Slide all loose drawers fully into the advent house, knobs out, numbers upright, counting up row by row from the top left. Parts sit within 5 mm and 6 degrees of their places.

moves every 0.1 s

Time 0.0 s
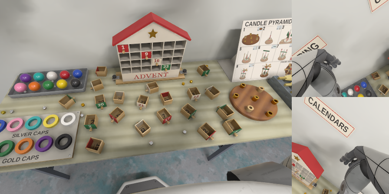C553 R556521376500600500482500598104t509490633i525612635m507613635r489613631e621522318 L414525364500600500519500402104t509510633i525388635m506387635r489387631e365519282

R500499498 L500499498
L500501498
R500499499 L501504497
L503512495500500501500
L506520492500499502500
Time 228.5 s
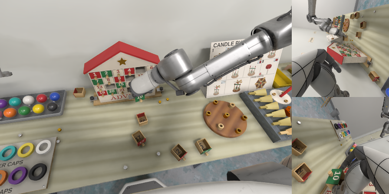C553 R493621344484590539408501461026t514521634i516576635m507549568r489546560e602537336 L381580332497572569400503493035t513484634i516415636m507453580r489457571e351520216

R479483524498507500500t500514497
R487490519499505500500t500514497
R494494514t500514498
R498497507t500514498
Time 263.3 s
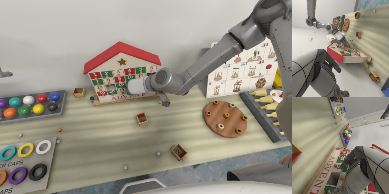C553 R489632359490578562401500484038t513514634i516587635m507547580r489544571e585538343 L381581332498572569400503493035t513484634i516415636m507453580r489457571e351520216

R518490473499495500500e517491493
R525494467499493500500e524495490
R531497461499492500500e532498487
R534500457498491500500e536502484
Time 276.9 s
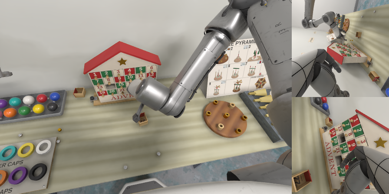C553 R497627343530591529431500572044t512510634i516592636m507547580r489544572e565532346 L381580332497572569400503493035t513484634i516415636m507453580r489457571e351520216

R497507484498525503500e471516504
R498508485498523503500
R498512487499519503500
R499516490499515502500
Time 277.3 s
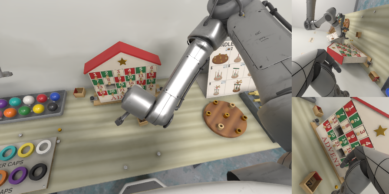C553 R496631337533593515457500590044t512510634i516592636m507547580r489544572e556539348 L381580332497572569400503493035t513484634i516415636m507453580r489457571e351520216

R500519493500510502500
R500517496500505501500
R500511498
hold
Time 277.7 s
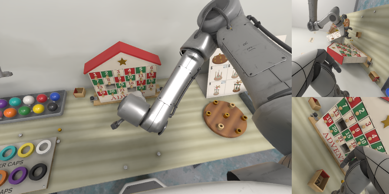C553 R495638335533594512466500594044t512510634i516592636m507547580r489544572e552547348 L381580332497572569400503493035t513484634i516415636m507453580r489457571e351520216

R501500499
hold
R501500499
R501505499e497503500
R502513499500500501500e496508500
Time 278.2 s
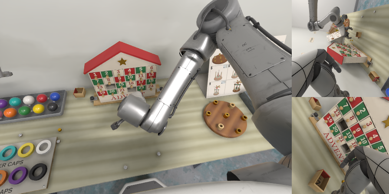C553 R495639335533594512466500594044t512510634i516592636m507547580r489544572e552547348 L381580332497572569400503493035t513484634i516415636m507453580r489457571e351520216

R502523499 Le500499503
R502529499500501501500t500499500
R501530499t500503500i500496500
R501528499t501506500i500493500
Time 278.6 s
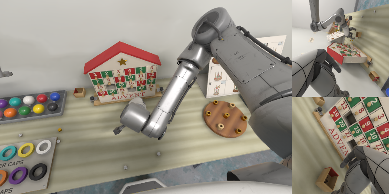C553 R495650335532594511467500594043t512510634i516591636m507547580r489544572e551556347 L381581332497572569400503493035t513484634i516415636m507453580r489457571e351520216

R501521499t502509500i500490500
R501515499t501509500i500489500
R501508499t501508500i500495500
Rt499498500
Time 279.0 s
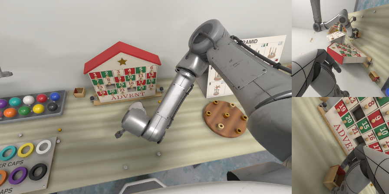C553 R495657335532594511467500594031t513517634i516582636m507547580r489544572e550562347 L381580332497572569400503493035t513484634i516415636m507453580r489457571e351520216

Rt500503499i501492498m500500499r500500498
Rt500509498i502486497m500500497r500500497
Rt500513498i501486497m500500496r500500497
Rt501517498i501487498r500500497
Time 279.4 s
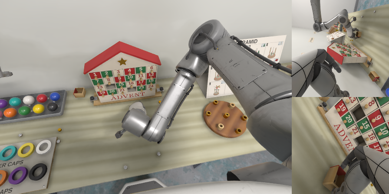C553 R495657335532594512467500594031t513516634i517579635m507547577r489544569e550562347 L381580332497572569400503493035t513484634i516415636m507453580r489457571e351520216

Rt501516498i501487498m500500497r500500497
Rt501516498m500500497r500500497
Rt501515498i502485497m500500497r500500497
Rt501515498m500500497r500501497
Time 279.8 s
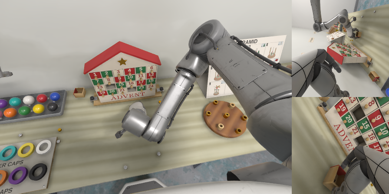C553 R495657335532594512467500594030t513517634i516580635m507547573r489544565e550562347 L381580332497572569400503493035t513484634i516415636m507453580r489457571e351520216

R501498499t501515498m500500497r500501497
R501492499t501515498m500500497r500501497
R501485499500499500500t501515498m500501497e500486502
R501478499500497500500t501515498r500501498e502479503
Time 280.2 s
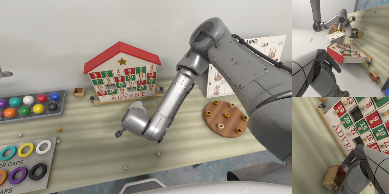C553 R495654335532594512466500594030t513517634i517580635m507547569r489545562e551559347 L381580332497572569400503493035t513484634i516415636m507453580r489457571e351520216

R501474499500493500500t501515498e506475503
R501476499500487500500t501515498m500501499r500502499e509476502
R502482498500482500500t501515498e513476502
R503490498500477500500t501515498e515480501
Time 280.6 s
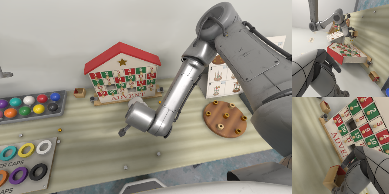C553 R495646335530594517451500587031t513517634i517580635m507548568r489547560e554550348 L381581332498572569400503493035t513484634i516415636m507453580r489457571e351520216

R502494498500473500500t501515498e519483500
R502497498499471500500t501515498e530490500
R503500498499470500500t501515498e540501498
R504501498499470501500t501515498e547506495
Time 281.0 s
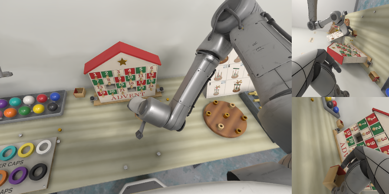C553 R495644335522594527421501561031t513517634i517580635m507548568r489547560e565546348 L381581332498572569400503493035t513484634i516415636m507453580r489457571e351520216

R504500499500469501500t501515498e544500495
R503500499500469501500t501515498e534492494
R503500499499470500500t501515498e532492493
R503501499499470500500t501515498
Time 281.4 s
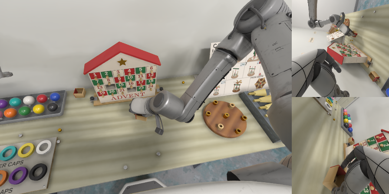C553 R495644335508594534403501523031t513517634i517580635m507548568r489547560e579544345 L381581332498572569400503493035t513484634i516415636m507453580r489457571e351520216

R504500500499470501500t501515498
R504500500499470501500t501515498i501486498
R504500500499469500500t501515498
R503500500499469500500t501515498
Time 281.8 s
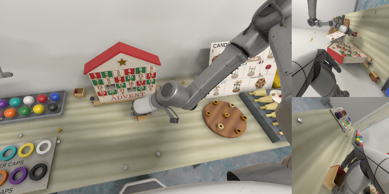C553 R496645335494594534402501480031t513517634i516580635m507548568r489547560e588541343 L381581332498572569400503493035t513484634i516415636m507453580r489457571e350520216

R503500501499470500500t501515498
R503500501499470500500t501515498
R503500501499470500500t501515498
R502501501499470500500t501515498
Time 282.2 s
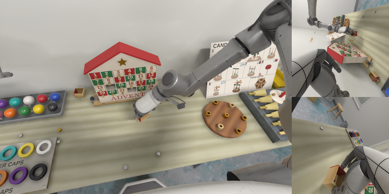C553 R496645335480594528420501440031t513517634i516580636m507548568r489547560e591541341 L381581332497572569400503493035t513484634i516415636m507453580r489457571e351520216

R502503501499471500500t501515498
R502506501500474500500t501515498e492512504
R502510501500478500500t501515498e490515504
R501518500500484499500t501515498e488521504
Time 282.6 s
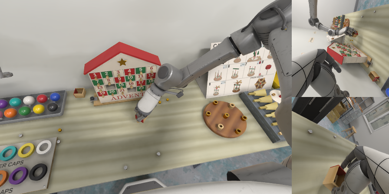C553 R496647335471594519447501415031t513517634i516580636m507548568r489547560e588546343 L381581332497572569400503493035t513484634i516415636m507453580r489457571e351520216

R501523500500489499500t501515498e487521504
R501523500500495500500t501515498
R501519499t501515498
R501511498500500500500t501515498
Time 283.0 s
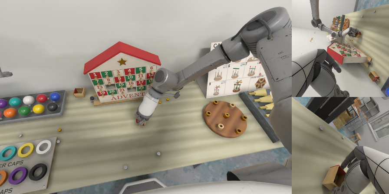C553 R496656335470594515456500410031t513517634i516580636m507548568r489547560e585553343 L381581332497572569400503493035t513484634i516415636m507453580r489457571e351520216

R501503499t501515498
Rt501515498
Rt501515498
Rt501511499i501489498
Rt500504500i500496500
Rt500499500i500501500
hold
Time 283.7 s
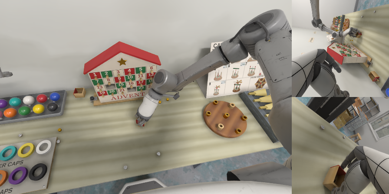C553 R496657335470594515456501410033t513515634i516581636m507548568r489547560e585554343 L381581332497572569400503493035t513484634i516415636m507453580r489457571e351520216

Rt500499500i500501500
Ri500501500
Rt499497500i500503500
Rt499495500i500507500m500499504r500499503
Rt499497500m500499506r500497507
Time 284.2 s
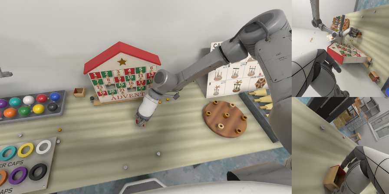C553 R496657335470594515456501410038t512512634i516585636m507548568r489547561e585554343 L381581332497572569400503493035t513484634i516415636m507453580r489457571e351520216

Rt500499500m500500506r500497507
R501498499t500502500m500500507r500498507
R501492499m500500506
R501484499m500499505r500500503
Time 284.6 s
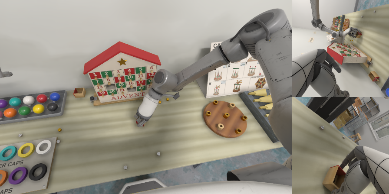C553 R496656335470594515456501410040t512512634i516589636m507547577r489544569e585553343 L381581332497572569400503493035t513484634i516415636m507453580r489457571e351520216

R501475499
R500470500500502501500r500500501
R501473499500506501500
R501480499501510502500t500499500i500499500
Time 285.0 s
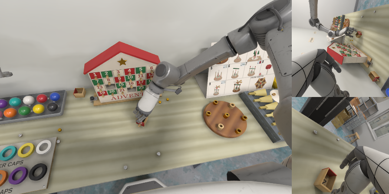C553 R496646335470594517453501412039t512513634i516589636m507547580r489544571e588545343 L381581332498572569400503493035t513484634i516415636m507453580r489457571e351520216

R501488498502514503500t499500500
R501493498502518504500t500505499i501494499m500500499r500500499
R501496497503522504500t500501500i500500499m500500501r500500501
R500496496504524504500t500503500i500496500m499500500r500499500
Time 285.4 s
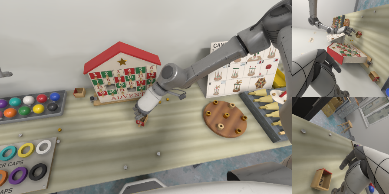C553 R496642335472592527433501426034t513515634i516585635m507547579r489544571e593543340 L381581332498572569400503493035t513484634i516415636m507453580r489457571e351520216

R500495495504524504500t500498500i500503500m500500501r500500501
R499494495504524504500
R498493495505524503500i500503500
R497492495505524503500
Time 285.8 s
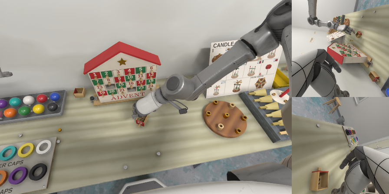C553 R495640334479589541411500454037t513514634i516588635m507547580r489543572e593540340 L381581332497572569400503493035t513484634i516415636m507453580r489457571e350520216

R497490494506524502500
R498490494506524502500
R497490494506524501500
R497491494506524501500
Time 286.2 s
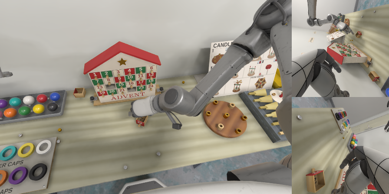C553 R495636332493585552401500486038t512513634i516588635m507547580r489543572e586541343 L381581332497572569400503493035t513484634i516415636m507453580r489457571e351520216

R497492495506524500500e465516509
R497493495506524500500e461519510
R497495496506523499500
R497498496506522498500
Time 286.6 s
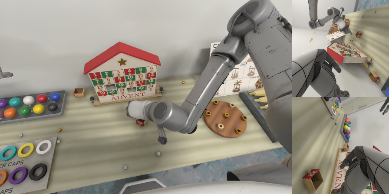C553 R494633331512581557402500520038t512513634i516588635m507547580r489543572e573549347 L381581332497572569400503493035t513484634i516415636m507453580r489457571e351520216

R497502497505518498500
R498509497504514499500
R499514498503509499500e480520500
R499515498502505500500
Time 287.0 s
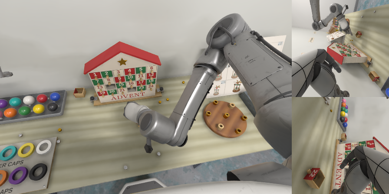C553 R494636330525578557408500540038t512513634i516588635m507547580r489543572e562559347 L381581332497572569400503493035t513484634i516415636m507453580r489457571e351520216

R500510499
hold
hold
hold
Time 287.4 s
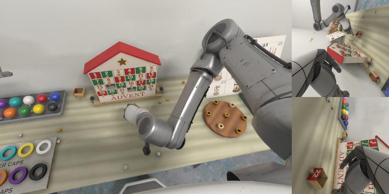C553 R494639330526578557409500542038t512513634i516588635m507547580r489543572e561561347 L381581332497572569400503493035t513484634i516415636m507453580r489457571e351520216

R500506500
R500513501
R500523501
R501529500500500500500t500501500i500498500e496518497
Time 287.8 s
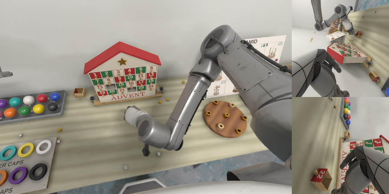C553 R493646331526578557409500542038t512513634i516588635m507547580r489543572e561565346 L381581332497572569400503493035t513484634i516415636m507453580r489457571e351520216

R501531500t501505500i500495500
R501527500t501508500i500492500
R501521499t502510500i500490500
R502515499t501508500i500493500
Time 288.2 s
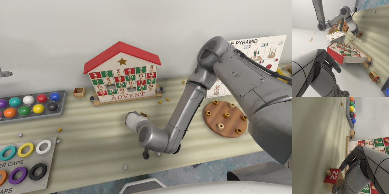C553 R493656331526578557409500542026t514521634i516579635m507547580r489543572e560573344 L381580332497572569400503493035t513484634i516415636m507453580r489457571e351520216

R501507499t501507500i500495500
Rt499500500m500500499r500500499
Rt500505499i502489498m500500497r500500497
Rt500510498i502485497m500500496
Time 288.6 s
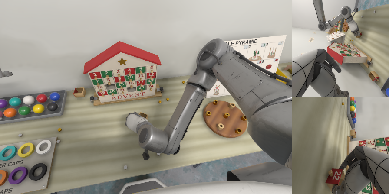C553 R493657331526578557409500542025t514521634i517577635m507547578r489544570e560574344 L381580332497572569400503493035t513484634i516415636m507453580r489457571e351520216

Rt500512498r500500497
Rt501516497i501486497m500500497r500500497
Rt501516497m500500497r500500497
Rt501515497m500500497r500500497
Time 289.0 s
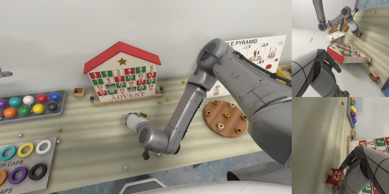C553 R493657331526578557409500542024t514521634i516577635m507547574r489544566e560574344 L381580332497572569400503493035t513484634i516415636m507453580r489457571e351520216

Rt501515497m500500497r500501497
Rt501515497m500500497r500501497
Rt501514497i502485497m500500497r500501497
R501492500t501514497m500500497r500501497e498492502
R501483500t501515497m500501497e499485504
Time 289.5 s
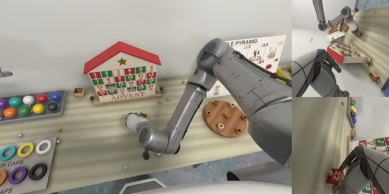C553 R493656331526578557409500542024t514521634i516577635m507547570r489545562e559573344 L381580332497572569400503493035t513484634i516415636m507453580r489457571e351520216

R501474501500498500500t501515498r500501499e503478505
R500470502499496500500t501515498m500501499r500501499e507472506
R500473505498493500500t501515498m500501499e511469505
R499481508498490501500t501515497
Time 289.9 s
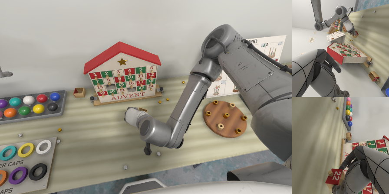C553 R493646332523578558407501537025t514521634i516577635m507548568r489546560e562563346 L381581332498572569400503493035t513484634i516415636m507453580r489457571e351520216

R498488512497487501500t501515497e525476501
R497491517496484501500t501515497e534479498
R496491522496481501500t501515497
R494490525496480501500t501515497
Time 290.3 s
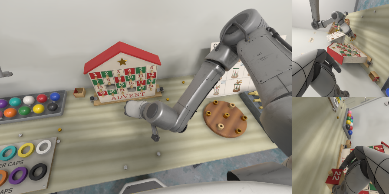C553 R491642339510581558401501516025t514521634i516577635m507549567r489546560e574553346 L381581332498572569400503493035t513484634i516415636m507453580r489457571e351520216

R494490525495480501500t501515497
R494491523495480501500t501515497
R497493518495480500500t501515497
R499495513495481500500t501515497
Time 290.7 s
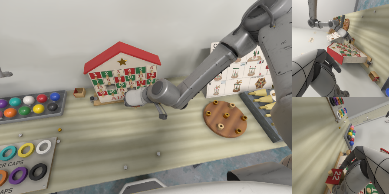C553 R487639348494585553401501488025t514521634i516577635m507549567r489546560e583543344 L381581332498572569400503493035t513484634i516415636m507453580r489457571e351520216

R501497508496484500500t501514497
R502499507497488499500t501514497
R500500508498491499500t501515497
R499499510498495500500t501515497
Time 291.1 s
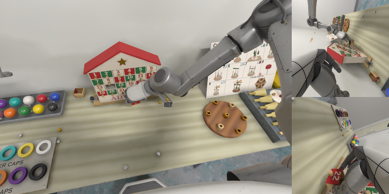C553 R487638351486587547405501469025t514521634i516577635m507549567r489546560e586541343 L381581332497572569400503493035t513484634i516415636m507453580r489457571e351520216

R500499507t501515497
Rt501515497
Rt501515497
R501499499t501515497
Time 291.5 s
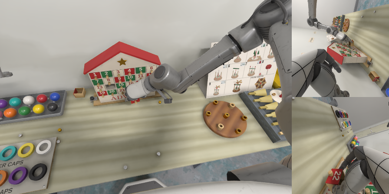C553 R486638353485587546405501468025t514521634i516577635m507549567r489546560e587541343 L381581332497572569400503493035t513484634i516415636m507453580r489457571e351520216

Rt501515497
R500499502t501515497
R499499504501499501500t501515497
R499499507t501515497
R500499509t501515497
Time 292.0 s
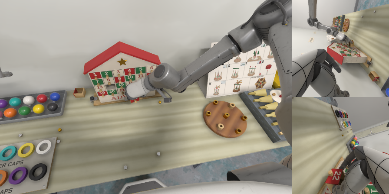C553 R486638355484587547406500467025t514521634i516577635m507549567r489546560e587542343 L381581332497572569400503493035t513484634i516415636m507453580r489457571e351520216

R500499508t501515497
R500499505t501515497
R501498503501501500500t501515497
R501497502502502500500t501515497
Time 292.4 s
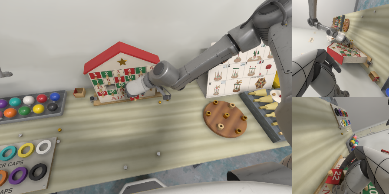C553 R485638358484587547406500467025t514521634i516577635m507549567r489546560e587542343 L381581332497572569400503493035t513484634i516415636m507453580r489457571e351520216

R500499500505505501500t501515497
R498501499507508503500t501515497e494507502
R497504499509509503500t501515497
R496504501510509503500t501515497
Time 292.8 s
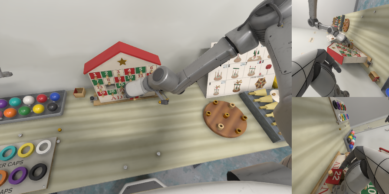C553 R485638359487582556403500476025t514521634i516577635m507549567r489546560e585544344 L381580332497572569400503493035t513484634i516415636m507453580r489457571e351520216

R496503503508508502500t501514498
R497502505505505501500t501514498
R498501508t501515498
R499500511t501515497i501486497
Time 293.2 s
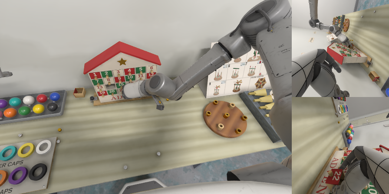C553 R483640361490577563401500484025t514521634i516576635m507549567r489546560e582547345 L381581332497572569400503493035t513484634i516415636m507453580r489457571e351520216

R499499512t501515497
R499499510t501515497
R500499506t501515497
Rt501515497
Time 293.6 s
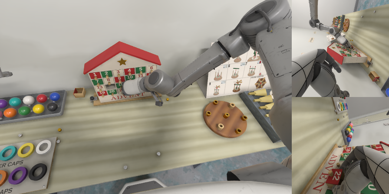C553 R482640366490577563401500484025t514521634i516577635m507549567r489546560e582547344 L381581332497572569400503493035t513484634i516415636m507453580r489457571e351520216

Rt501515497
R501499499t501514497
Rt501511498i502489498
Rt500504500i500496500
Rt500500501i500501500
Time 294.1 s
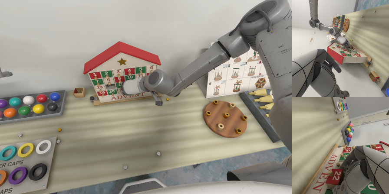C553 R482640366490577563401500484026t514521634i516577636m507549567r489546560e582547345 L381580332497572569400503493035t513484634i516415636m507453580r489457571e351520216

Rt500499500
Ri500501500
Rt500499500
Rt500497500i500503500
